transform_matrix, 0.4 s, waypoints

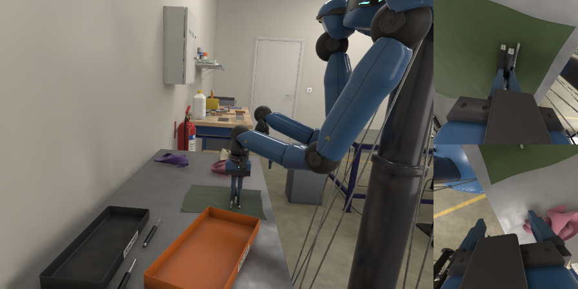R 304 -278 95, 0 0 -100, 99 -17 0, 94. L 399 -99 36, 0 0 -100, -100 3 0, 13. Base. Camera 442 892 469, 4 -97 -24, -100 -6 5
right matrix: 0.172 0.985 0.000 0.304 0.985 -0.172 -0.001 -0.278 -0.001 0.000 -1.000 0.095; gripper: 0.094
left matrix: -0.031 -1.000 0.002 0.399 -1.000 0.031 0.002 -0.099 -0.003 -0.002 -1.000 0.036; gripper: 0.013
base: 0.000 0.000 0.000

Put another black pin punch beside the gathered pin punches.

right matrix: 0.064 0.998 0.000 0.303 0.998 -0.064 -0.001 -0.273 -0.001 0.000 -1.000 0.094; gripper: 0.054
left matrix: -0.031 -1.000 0.003 0.400 -1.000 0.031 0.002 -0.100 -0.002 -0.003 -1.000 0.031; gripper: 0.028
